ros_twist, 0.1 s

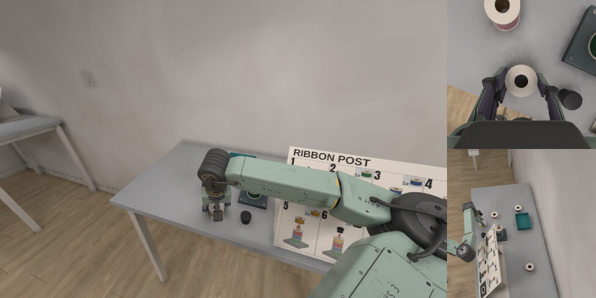R 601 104 32, 30 8 -95, 27 -96 1, 55. Base. Camera 245 16 483, 85 15 -50, 18 -98 0

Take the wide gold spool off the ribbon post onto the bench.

twist: {linear: {x: 0.000, y: -0.003, z: -0.012}, angular: {x: 0.00, y: 0.00, z: 0.00}}
gripper: {position: 0.049}
cmd_vel: {linear: {x: 0.000, y: 0.000}, angular: {z: 0.00}}
